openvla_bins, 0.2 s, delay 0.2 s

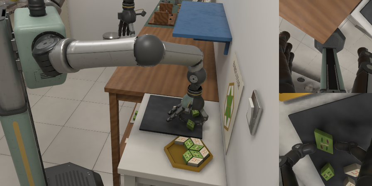R 223 131 1165, -1 86 51, -93 -19 32, 33, tips 0 -26 129, 23 96 135, 0 24 131, -23 102 129. L -57 -285 1374, -2 85 52, 37 49 -79, 126, tips 0 76 145, 23 -74 147, 0 -74 147, -23 -74 147. Base. Camera 741, 2 -86 -52

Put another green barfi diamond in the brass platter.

128 128 128 128 128 128 22 128 128 128 128 128 128 128 127 128 128 128 128 128 128 128 128 128 128 255 128 128 128 128 128 128 128 128 128 128 128 128 128 128 128
